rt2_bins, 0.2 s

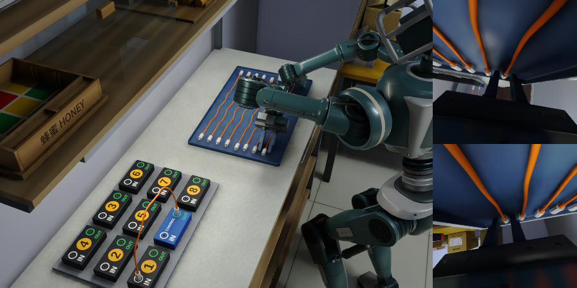R 585 -25 840, 45 -62 -64, 80 60 -2, 24. L 308 333 841, -48 60 -64, -79 -61 1, 24. Base. Camera -614 1096 1882, 65 -40 -65, -52 -85 0

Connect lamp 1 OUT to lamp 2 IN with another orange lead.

0 128 128 125 128 128 128 200 128 128 125 128 128 128 200 128 128 128
